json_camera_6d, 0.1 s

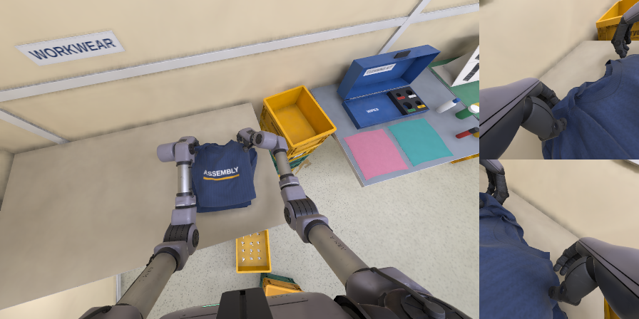R 12 -89 875, -18 39 91, -47 -84 27, 28, tips 13 23 125, 22 66 125, 5 67 125, -12 66 122, -32 67 110. L -227 -47 839, 14 39 91, -5 92 -39, 9, tips 16 -39 122, 22 -61 124, 5 -64 124, -12 -62 122, -31 -62 109. Base. Camera 834, 0 -36 -93
{"right": {"position": [0.012, -0.089, 0.875], "rotation": [-0.866, 0.376, -0.329, -0.467, -0.842, 0.268], "gripper": 0.028, "thumb": [0.013, 0.023, 0.125], "index": [0.022, 0.066, 0.125], "middle": [0.005, 0.067, 0.125], "ring": [-0.012, 0.066, 0.122], "little": [-0.032, 0.067, 0.110]}, "left": {"position": [-0.227, -0.047, 0.839], "rotation": [0.989, -0.008, -0.146, -0.051, 0.919, -0.392], "gripper": 0.009, "thumb": [0.016, -0.039, 0.122], "index": [0.022, -0.061, 0.124], "middle": [0.005, -0.064, 0.124], "ring": [-0.012, -0.062, 0.122], "little": [-0.031, -0.062, 0.109]}, "base": [0.000, 0.000, 0.000]}

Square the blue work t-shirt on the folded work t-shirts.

{"right": {"position": [0.011, -0.087, 0.876], "rotation": [-0.867, 0.374, -0.331, -0.466, -0.843, 0.268], "gripper": 0.000, "thumb": [0.017, 0.054, 0.115], "index": [0.021, 0.053, 0.121], "middle": [0.005, 0.061, 0.123], "ring": [-0.012, 0.062, 0.122], "little": [-0.031, 0.063, 0.110]}, "left": {"position": [-0.228, -0.046, 0.839], "rotation": [0.989, -0.008, -0.146, -0.051, 0.919, -0.392], "gripper": 0.023, "thumb": [0.015, -0.027, 0.124], "index": [0.022, -0.066, 0.125], "middle": [0.005, -0.066, 0.125], "ring": [-0.013, -0.068, 0.122], "little": [-0.032, -0.068, 0.109]}, "base": [0.000, 0.000, 0.000]}
